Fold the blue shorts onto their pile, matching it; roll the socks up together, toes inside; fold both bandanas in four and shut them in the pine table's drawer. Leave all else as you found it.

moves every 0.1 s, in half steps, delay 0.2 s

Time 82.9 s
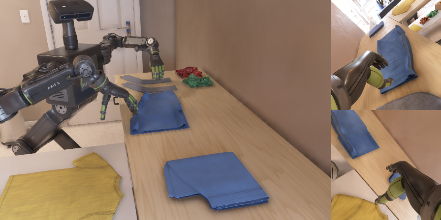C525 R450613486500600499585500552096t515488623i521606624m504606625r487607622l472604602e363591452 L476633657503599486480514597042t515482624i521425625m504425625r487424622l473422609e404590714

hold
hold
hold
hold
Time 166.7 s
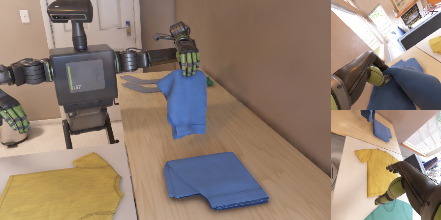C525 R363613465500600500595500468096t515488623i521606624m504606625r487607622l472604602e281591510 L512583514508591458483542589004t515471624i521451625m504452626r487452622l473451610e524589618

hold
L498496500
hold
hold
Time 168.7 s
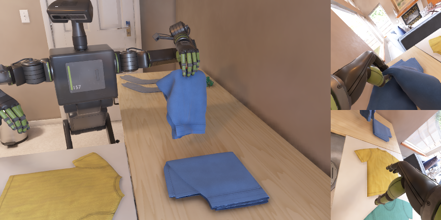C525 R363613465500600500595500468096t515488623i521606624m504606625r487607622l472604602e281591510 L512583514508591458482542589004t515471624i521451625m504452626r487452622l473451610e524589618

hold
hold
hold
hold
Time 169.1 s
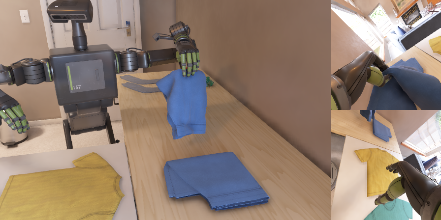C525 R363613465500600500595500468096t515488623i521606624m504606625r487607622l472604602e281591510 L512583514508591458482542589004t515471624i521451625m504452626r487452622l473451610e524589618

hold
hold
hold
hold
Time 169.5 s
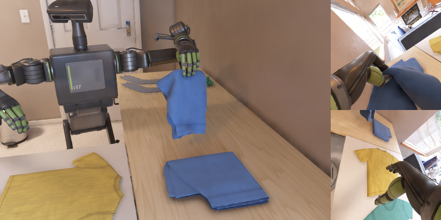C525 R363613465500600500595500468096t515488623i521606624m504606625r487607622l472604602e281591510 L512583514508591458482542589004t515471624i521451625m504452626r487452622l473451610e524589618

hold
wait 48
L509496475
L517496448498500500500
L522498435496500499500
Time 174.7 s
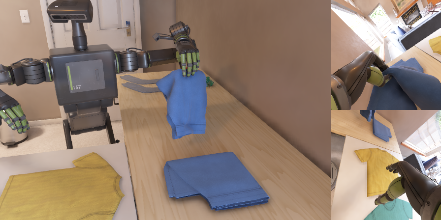C525 R363613465500600500595500468096t515488623i521606624m504606625r487607622l472604602e281591510 L512583514508591458482542589004t515471624i521451625m504452626r487452622l473451610e524589618

L522498435
L521498437496500497500
L521498439
L521498439496500499500
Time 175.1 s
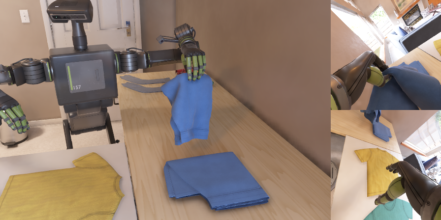C525 R363614465500600500595500468096t515488623i521606624m504606625r487607622l472604602e281591510 L518583498509590457483544588004t515471624i521451625m504452626r487452622l473451610e527587605

L519498441496500499500
L519498441496500499500
L519496439494500499500e498492451
L519496439
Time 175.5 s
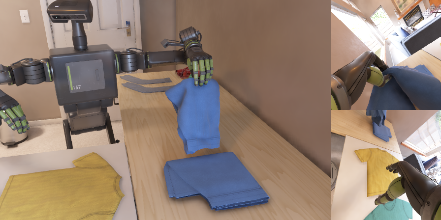C525 R363614465500600500595500468096t515488623i521606624m504606625r487607622l472604602e281591510 L522583486509589455483546587004t515471624i521451625m504452626r487452622l473451610e528587596

L519494441496498497500
L517498438496500497500
L517498440494500499500
L514496444494500499500
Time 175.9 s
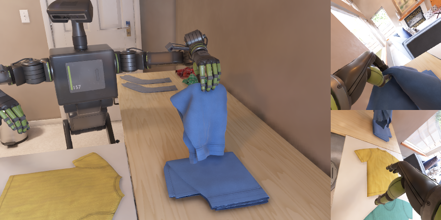C525 R363614465500600500595500468096t515488623i521606624m504606625r487607622l472604602e281591510 L526583472509588453483548586004t515471624i521451625m504452626r487452622l473451610e527586585

L513496448
L511496449496500499500
L513498450494498499500
L513498450e483494456
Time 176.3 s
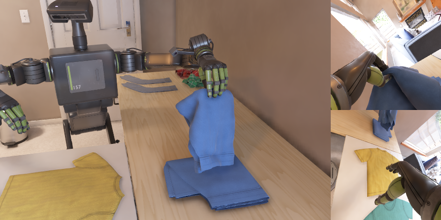C525 R363614465500600500595500468096t515488623i521606624m504606625r487607622l472604602e281591511 L530583459509586451484550585004t515471624i521451625m504452626r487452622l473451610e524586574

L513500450496500499500e481492455
L510498451496500497500
L510500451496500497500
L511502449496500499500
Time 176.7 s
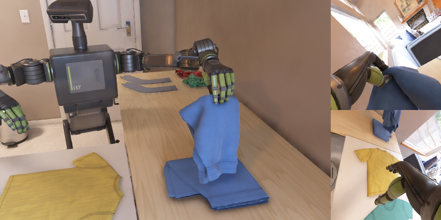C525 R363613465500600500595500468096t515488623i521606624m504606625r487607622l472604602e281591511 L533584448510585448484553583004t515470624i521451625m504452626r487452622l473451610e521585564

L513500450494500499500
L513500450m501512493
L513502450494500499500
L510506453492500498500
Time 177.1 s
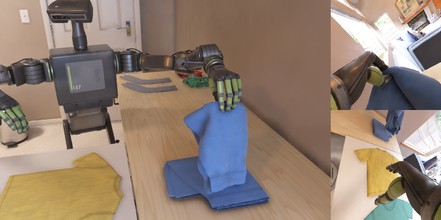C525 R363614465500600500595500468096t515488623i521606624m504606625r487607622l472604602e281591511 L535585436510584446484555582004t515470624i521451625m504452626r487452622l473451610e515585553

L509512459492498498500
L506518471
L503524484
L502528492
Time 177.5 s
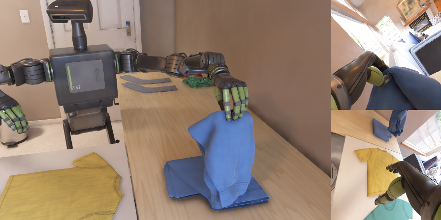C525 R363614465500600500595500468096t515488623i521606624m504606625r487607622l472604602e281591511 L538588425511581443484558580004t515470624i521451625m503452626r487452622l473451610e504584539

L500530498
L500530500
L502526502
L499516504
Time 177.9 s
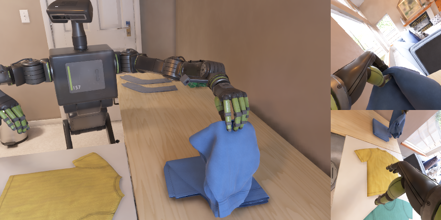C525 R363614465500600500595500468096t515488623i521606624m504606625r487607622l472604602e281591511 L538594423511581442484559579004t515470624i521451625m503452626r487452622l473451610e503587538

hold
hold
hold
hold
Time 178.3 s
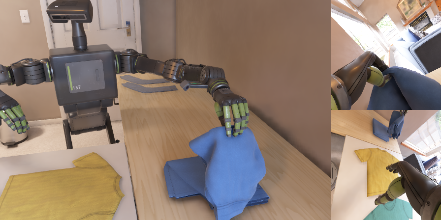C525 R363614465500600500595500468096t515488623i521606624m504606625r487607622l472604602e281591511 L538597423511581442484559579004t515470624i521451625m503452626r487452622l473451610e504589539

hold
hold
hold
hold
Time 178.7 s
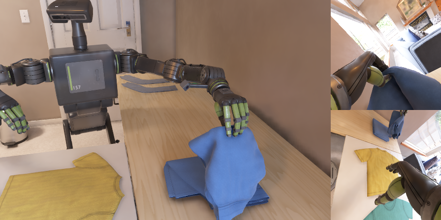C525 R363614465500600500595500468096t515488623i521606624m504606625r487607622l472604602e281591511 L538597423511581442484559579004t515470624i521451625m503452626r487452622l473451610e504589539

hold
hold
hold
hold
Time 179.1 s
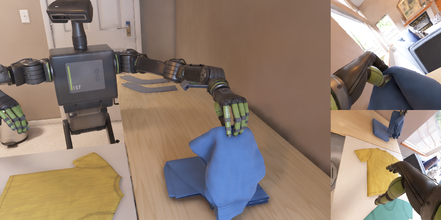C525 R363614465500600500595500468096t515488623i521606624m504606625r487607622l472604602e281591511 L538597423511581442484559579004t515470624i521451625m503452626r487452622l473451610e504589539

hold
hold
hold
hold
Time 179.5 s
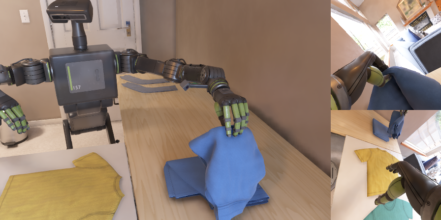C525 R363614465500600500595500468096t515488623i521606624m504606625r487607622l472604602e281591511 L538597423511581442484559579004t515470624i521451625m503452626r487452622l473451610e504589539

hold
hold
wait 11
L501510506
L500522510
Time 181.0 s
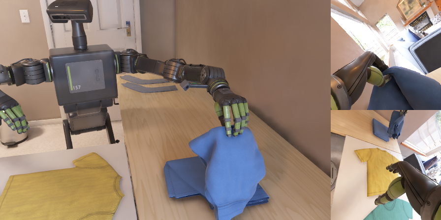C525 R363614465500600500595500468096t515488623i521606624m504606625r487607622l472604602e281591511 L538597423511581442484559579004t515470624i521451625m503452626r487452622l473451610e504589539

L499530514
L498526518e524516523
L498524520500502500500e521516525
L496522520e519514526
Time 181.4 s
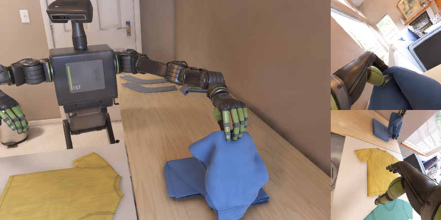C525 R363614465500600500595500468096t515488623i521606624m504606625r487607622l472604602e281591511 L538603424511581442484559579004t515470624i521451625m503452626r487452622l473451610e506592541

L496528520
L496524518500500500500
L496524520
L496522522502500500500
